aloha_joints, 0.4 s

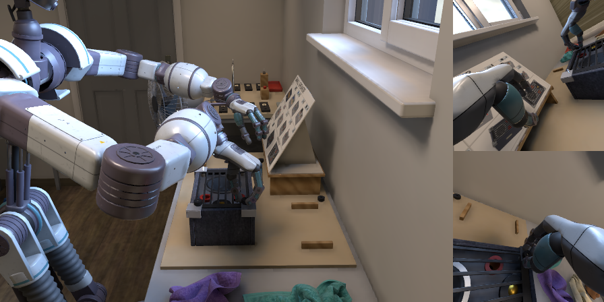R joints 84 36 -88 117 35 -102 100, 634 -85 1011, 2 -10 -99, 91 -42 6, 14, tips 19 38 153, 34 72 154, 9 72 154. L joints 59 74 -62 99 134 -27 -65, 681 357 1034, 32 -35 -88, -58 67 -47, 58, tips 22 -18 153, 34 -97 155, 9 -97 155. Torso joints 551. Base. Camera 607 -1193 1588, -2 93 -37, 100 1 -3
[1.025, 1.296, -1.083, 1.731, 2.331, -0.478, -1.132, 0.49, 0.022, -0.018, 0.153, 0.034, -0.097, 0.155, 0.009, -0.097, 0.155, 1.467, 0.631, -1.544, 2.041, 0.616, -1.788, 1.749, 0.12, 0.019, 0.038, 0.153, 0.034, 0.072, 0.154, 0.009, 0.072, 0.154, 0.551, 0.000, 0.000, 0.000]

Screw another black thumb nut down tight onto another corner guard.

[1.024, 1.296, -1.083, 1.731, 2.333, -0.478, -1.134, 0.49, 0.021, -0.018, 0.153, 0.034, -0.097, 0.155, 0.009, -0.097, 0.155, 1.456, 0.591, -1.530, 2.004, 0.631, -1.886, 1.823, 0.00, 0.023, 0.050, 0.150, 0.033, 0.066, 0.152, 0.009, 0.068, 0.153, 0.551, 0.000, 0.000, 0.000]
